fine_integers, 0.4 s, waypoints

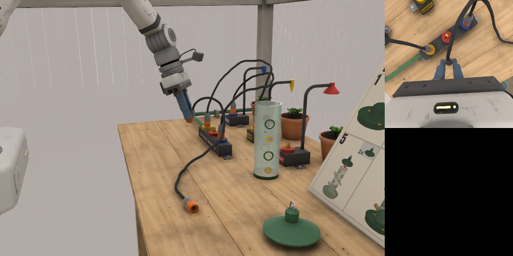R 604 177 89, 27 -21 -94, -55 -83 2, 17. Camera 290 -805 344, 30 91 -28, 95 -32 -2
60412,17656,8947,28535,-8553,4873,1729

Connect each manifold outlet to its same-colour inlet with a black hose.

64217,14004,9906,29157,-3493,8875,15
